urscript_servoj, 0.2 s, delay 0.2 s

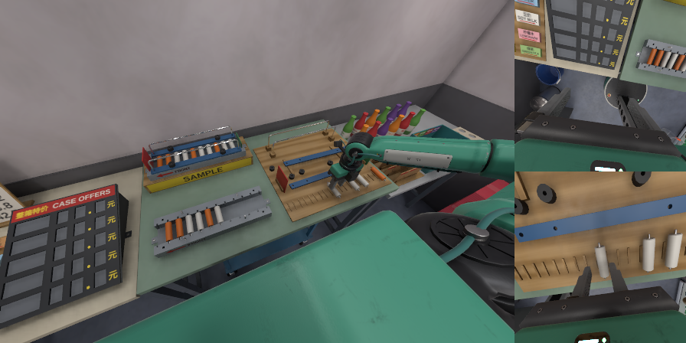R joints 64 91 -88 121 -102 69 32, 384 -485 901, 0 0 -100, -1 -100 0, 34. L joints 19 104 -1 132 112 -95 41, 352 412 1174, 0 0 -100, 0 -100 0, 110. Torso joints 689. Base. Head -22 50. Camera 124 -30 1476, 60 -24 -77, -37 -93 0
servoj([1.1211, 1.5948, -1.5409, 2.1098, -1.7851, 1.2057, 0.5609]) # right
rq_move(175) # right
servoj([0.3284, 1.8073, -0.0109, 2.3058, 1.9565, -1.6527, 0.7115]) # left
rq_move(0) # left
set_torso([0.689])
set_base([0.000, 0.000, 0.0000])
set_head([-0.3842, 0.8713])

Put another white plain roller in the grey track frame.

servoj([1.1170, 1.6020, -1.5415, 2.1012, -1.7842, 1.1990, 0.5466]) # right
set_head([-0.3829, 0.8714])
